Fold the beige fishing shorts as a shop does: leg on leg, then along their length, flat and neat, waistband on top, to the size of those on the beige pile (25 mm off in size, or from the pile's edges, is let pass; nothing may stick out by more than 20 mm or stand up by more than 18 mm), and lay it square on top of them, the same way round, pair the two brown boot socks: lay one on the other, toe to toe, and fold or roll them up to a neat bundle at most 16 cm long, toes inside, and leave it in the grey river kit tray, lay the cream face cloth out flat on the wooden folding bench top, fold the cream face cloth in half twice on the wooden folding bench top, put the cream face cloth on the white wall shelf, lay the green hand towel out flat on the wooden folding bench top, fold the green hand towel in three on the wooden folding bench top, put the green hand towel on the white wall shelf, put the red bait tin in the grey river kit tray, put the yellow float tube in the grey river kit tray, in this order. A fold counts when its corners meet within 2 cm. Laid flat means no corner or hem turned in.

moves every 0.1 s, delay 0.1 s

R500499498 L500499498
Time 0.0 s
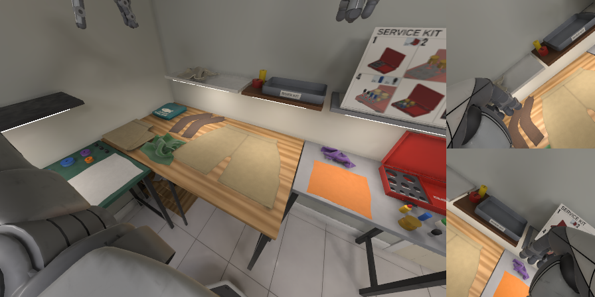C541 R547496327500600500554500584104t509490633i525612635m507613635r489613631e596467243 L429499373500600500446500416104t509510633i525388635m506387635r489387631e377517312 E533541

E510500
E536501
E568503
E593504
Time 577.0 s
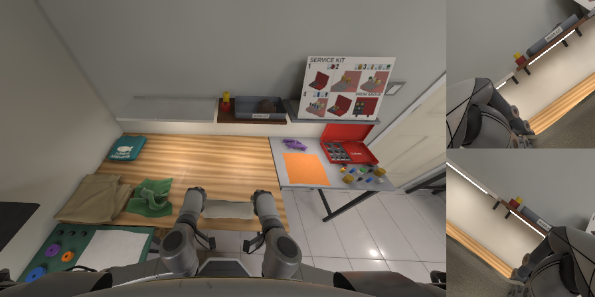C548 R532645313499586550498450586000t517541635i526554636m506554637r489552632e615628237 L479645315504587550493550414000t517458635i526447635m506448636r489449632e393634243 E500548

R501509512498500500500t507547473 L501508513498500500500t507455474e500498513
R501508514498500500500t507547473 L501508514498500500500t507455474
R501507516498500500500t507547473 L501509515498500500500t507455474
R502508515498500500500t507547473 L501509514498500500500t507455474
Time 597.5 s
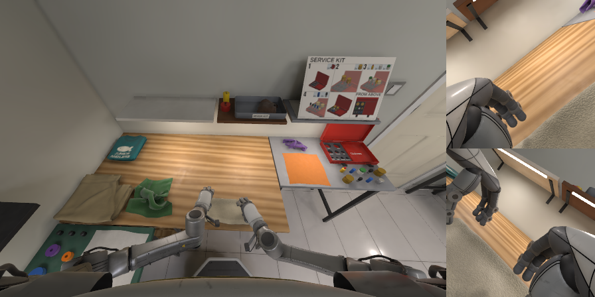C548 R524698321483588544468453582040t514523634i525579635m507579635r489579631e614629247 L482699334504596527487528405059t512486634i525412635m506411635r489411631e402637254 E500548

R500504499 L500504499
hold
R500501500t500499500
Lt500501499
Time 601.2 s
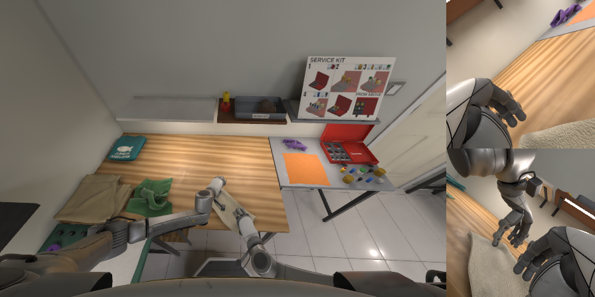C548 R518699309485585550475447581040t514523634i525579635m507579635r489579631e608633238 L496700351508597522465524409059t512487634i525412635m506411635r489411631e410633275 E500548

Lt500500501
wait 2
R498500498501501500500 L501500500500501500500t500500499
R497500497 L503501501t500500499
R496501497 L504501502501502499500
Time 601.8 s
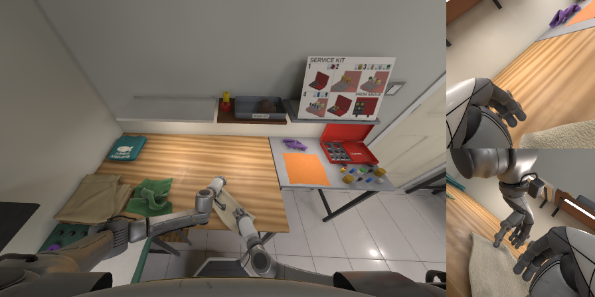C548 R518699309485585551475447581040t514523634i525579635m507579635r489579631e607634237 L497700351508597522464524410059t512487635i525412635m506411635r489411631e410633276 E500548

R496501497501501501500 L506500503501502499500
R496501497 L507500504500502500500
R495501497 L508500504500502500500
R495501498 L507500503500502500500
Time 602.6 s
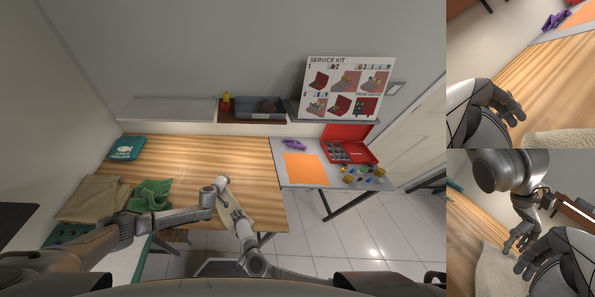C548 R515699307485584553477445581041t514522634i525579635m507579635r489579631e604636236 L502700354509597521459523412060t512488634i525412635m506411635r489411631e414632281 E500548

R495500499 L507500503501503500500
R495501499501501500500 L507500503
R494501500 L507500503500502500500
R494501500501501500500 L508500503500502499500
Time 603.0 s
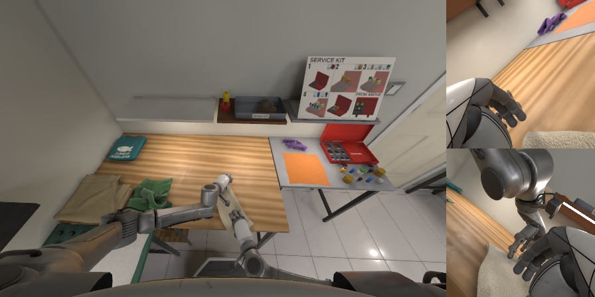C548 R513699307486583554478444580041t514522634i525579635m507579635r489579631e601637235 L506700356510597520456523413060t512487634i525412635m506411635r489411631e417631283 E500548

R495501500t499496501 L508500502500502499500t500498501
R495500500501501500500 L507500502500502500500
R494500500 L507500502500503500500e505497509
R494501500501501501500 L508500502e505497508
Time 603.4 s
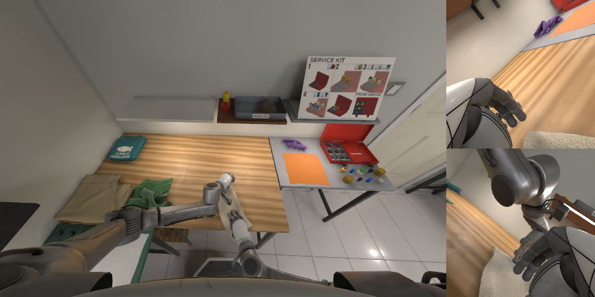C548 R511699307486583554479444580041t514522634i525579635m507579635r489579631e600638235 L509700357511598519453522414059t512487634i525412635m506411635r489411631e418631285 E500548

R494501500 L508500502500502500500e506498505
R494501500501501501500t499497500 L509500500500502500500e507499504
R494501500 L508500500500502500500t500498499
R494501499501501500500 L508500500500502500500
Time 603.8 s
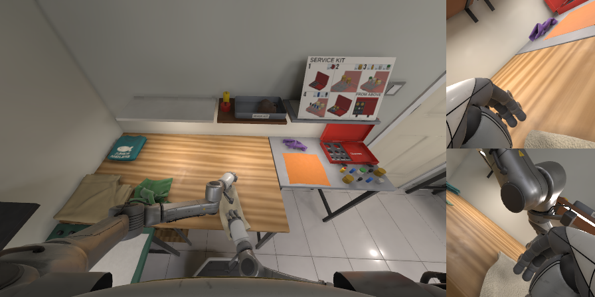C548 R508698307486582556481443580040t514523634i525579635m507579635r489579631e597639235 L513700357511598518450521416059t512487635i525412635m506411635r489411631e421629289 E500548

R494501499 L508500499500503499500
R494500500501501500500 L508500498500503499500
R494500500 L508500498501502500500t500500501
R494501500501501500500 L508500499501502500500t500501500
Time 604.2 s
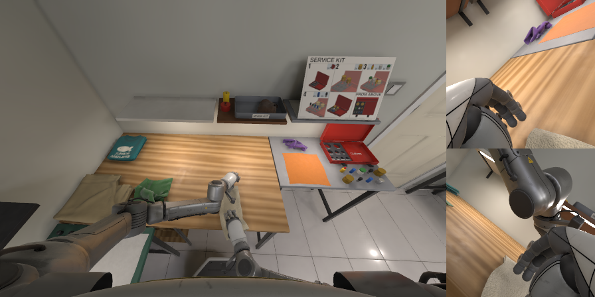C548 R506698307487582556481442579040t514523634i525579635m507579635r489579631e595640234 L516700357511598517447521418058t513486634i525412635m506411635r489411631e422629290 E500548

R495501500t499496500 L507500499500502500500
R495500500501501501500 L506500499500502500500
R496500500 L504500499
L502500499
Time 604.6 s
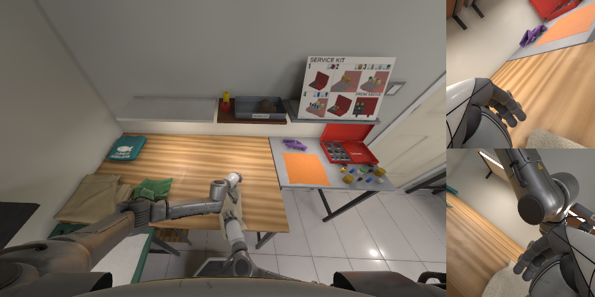C548 R504698308487581557482441579040t514523634i525579635m507579635r489579631e592641234 L519700357511598517444521419060t512487634i525412635m506411635r489411631e425628291 E500548

R499501499
L500500499500500499500
hold
hold
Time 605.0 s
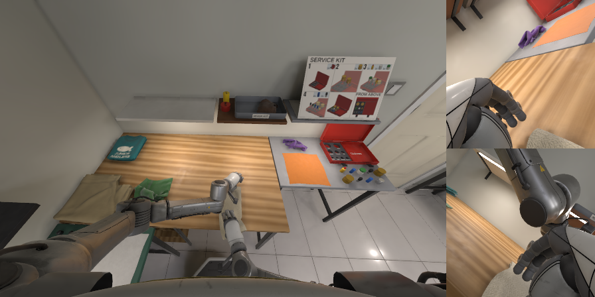C548 R504698308487581558483441579040t514523634i525579635m507579635r489579631e592641234 L519701357512598517444521420060t512487634i525412635m506411635r489411631e425628291 E500548

R500498500t499496501 Lt500499501
R500495499
R500491499
R500489500 L500500499
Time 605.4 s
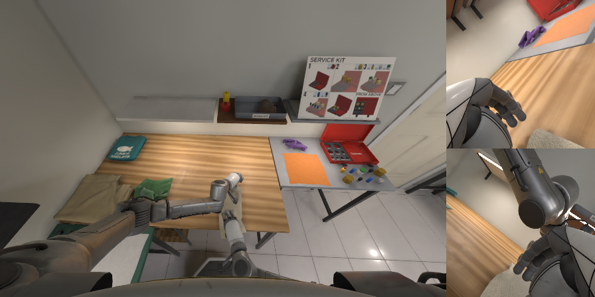C548 R504697307487581557482441579043t514520635i525579635m507579635r489579631e592641234 L519700357512598517444521420059t512487634i525412635m506411635r489411631e425628291 E500548

R500489500t500501500 Lt500499500
R500491499t501503499
R501492499501499500500
R503494498
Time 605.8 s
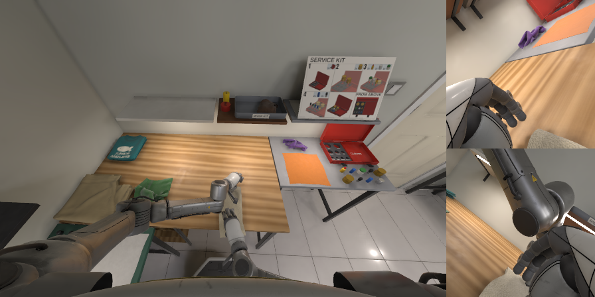C548 R504693307487581557483441579042t514521634i525579635m507579635r489579631e594640233 L519700357512598517444521420059t512487634i525412635m506411635r489411631e425628291 E500548

R506494497501498500500t500501500 Lt500499499
R508494496501498500500
R510495495e513494503
R511496494502499501500e514494503
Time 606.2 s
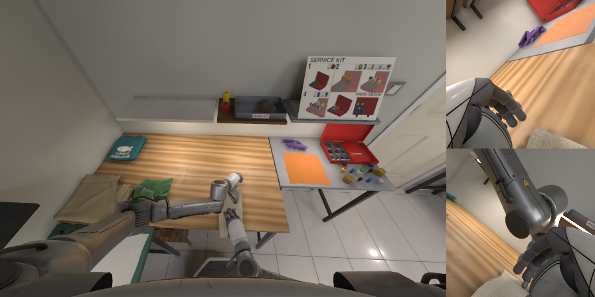C548 R507691306486580558481440578040t514523634i525579635m507579635r489579631e597639232 L519700357512598517444521420059t513487634i525412635m506411635r489411631e425628291 E500548

R512497495
R513497494501498500500
R511498495
R509499496501499500500 Lt500500501
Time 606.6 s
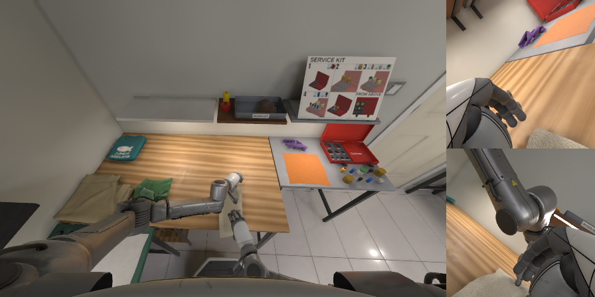C548 R512689304484579559479439576040t514523634i525579635m507579635r489579631e603636232 L519700357512598517444521420059t513487633i525412635m506411635r489411631e425628291 E500548

R504500497
hold
hold
hold
R500500501
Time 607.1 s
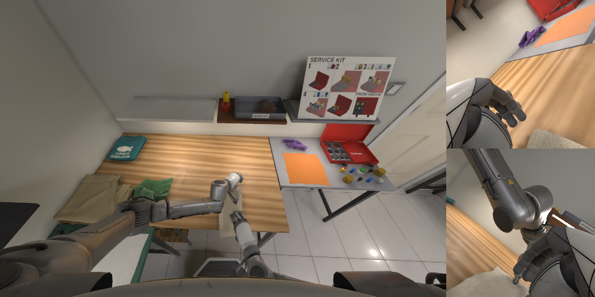C548 R514689303484579560479438576040t514523634i525579635m507579635r489579631e606635232 L519700357512598517444521420059t512487634i525412635m506411635r489411631e425628291 E500548

R501501502
R501503503
R501505503
R501505503
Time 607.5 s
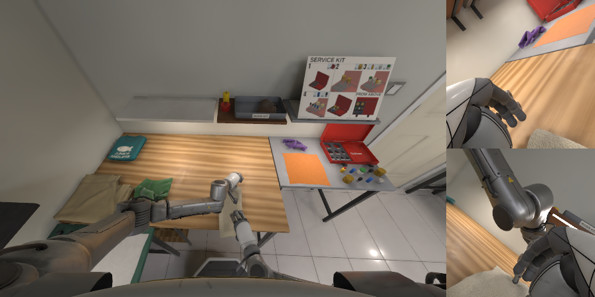C548 R514690304484579560479438576040t514523634i525579635m507579635r489579631e605635233 L519700357512598517444521420059t512487634i525412635m506411635r489411631e425628291 E500548

R501505502 Lt500500499
R501505502
R501505502
R500505501
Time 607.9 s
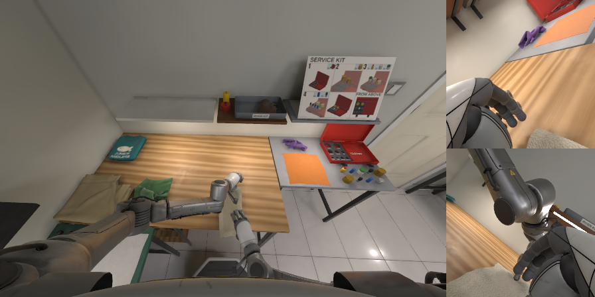C548 R515693306484579560479438576040t514523634i525579635m507579635r489579631e605635234 L519700357512598517444521420059t513487634i525412635m506411635r489411631e425628291 E500548

R500505500 Lt500501500
R500505500
R500505500 Lt500500501
R499506500
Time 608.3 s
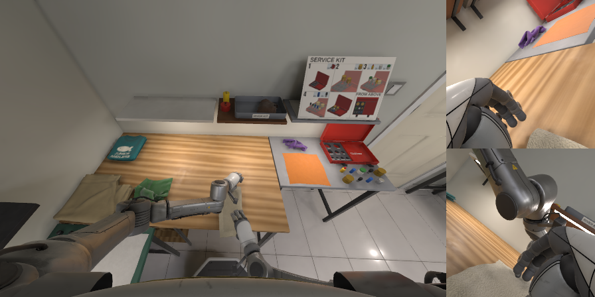C548 R515695307484579560479438576040t514523634i525579635m507579635r489579631e604635235 L519700357512598517444521420059t512487633i525412635m506411635r489411631e425628291 E500548

R499506500
R499505499 Lt500501500
R500503499
R500502499
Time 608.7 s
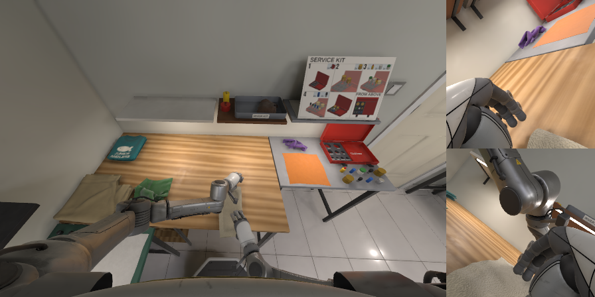C548 R515698307484579560479438576040t514523634i525579635m507579635r489579631e603636236 L519700357512598517444521420059t512487634i525412635m506411635r489411631e425628291 E500548

hold
hold
Rt500498500
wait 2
Rt499497501
R499500498
R499500497
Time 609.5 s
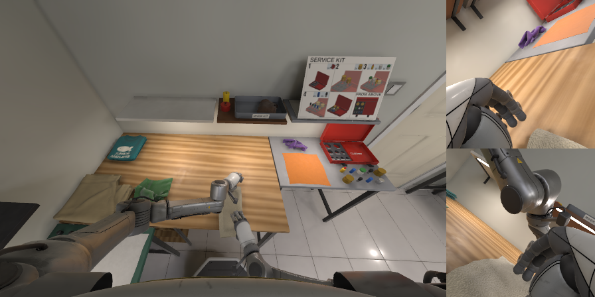C548 R515698307484579560479438576039t514524634i525579635m507579635r489579631e603636235 L519700357512598517444521420059t512487634i525412635m506411635r489411631e425628291 E500548

R498500496
R498500496t499496500
R498500496t499495500
R498500496
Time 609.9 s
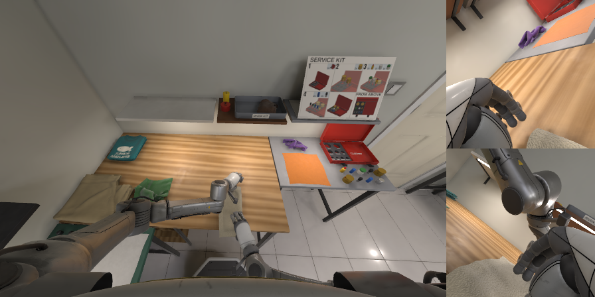C548 R514698305484579560479438576038t514525634i525579635m507579635r489579631e603636235 L519700357512598517444521420059t512487634i525412635m506411635r489411631e425628291 E500548

R498500496
R499500496t499495501
hold
Rt499494501
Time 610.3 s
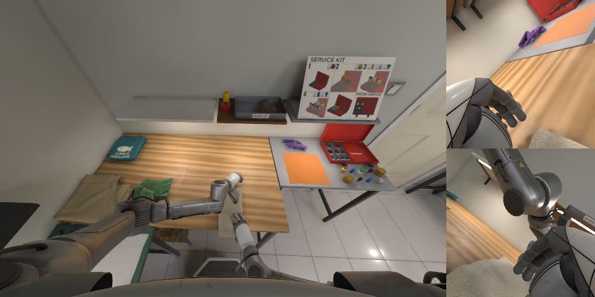C548 R514698304484579560479438576039t514524634i525579635m507579635r489579631e603636234 L519700357512598517444521420060t512487634i525412635m506411635r489411631e425628291 E500548

hold
hold
R500495498t498490500i500502500m500503500r500503500 L499494500t500499500r500502500
R500490498t498486500i500506500m500506500r500506500 L499489499t500492500i500504500m500502500r500505500
R501487498t498485499i500507500m500507500r500507500 L499484499t500498500i500501500m500501500r500501500
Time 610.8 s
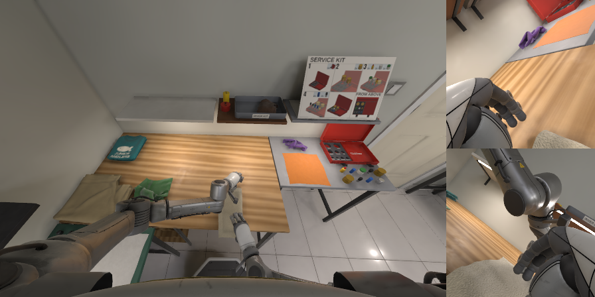C548 R514697304484579559479438576045t513519634i525580635m507580635r489581631e603636234 L519699357512598517444521420059t512487634i525412635m506411635r489412631e424628291 E500548

R501487497m500505500r500505500 L498482499t500493500i500504500m500503500r500502500
R501491496501500502500t500501500 L496483498501500499500t500502500i500499500m500501500r500498500
R502496495502500502500t501506500 L493485496502499499500r500499500e488496500
R503498494502500502500 L488487493502499499500i500499500e485498497
